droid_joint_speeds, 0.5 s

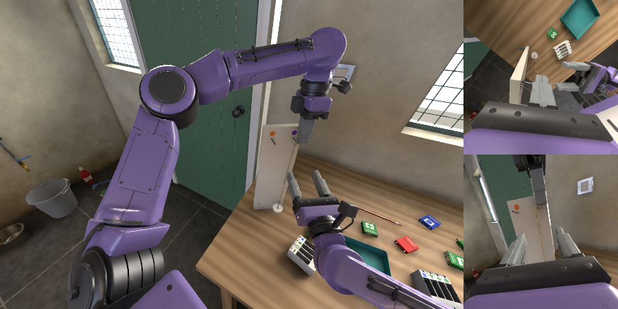R joints 88 21 78 113 -46 58 98, 499 156 308, 66 73 17, 74 -67 0, 60. L joints 136 27 51 66 -2 -120 -153, 561 208 382, -7 -8 -99, -66 -74 10, 0. Torso joints 743. Base. Camera 112 59 670, 56 53 -63, 69 -73 0

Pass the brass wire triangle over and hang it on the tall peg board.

[0.00, 0.00, 0.00, 0.00, 0.00, 0.00, 0.00, 0.36, -0.04, -0.01, 0.00, -0.09, 0.00, -0.03, -0.04, 1.00, 0.000, 0.000, 0.000, 0.000]
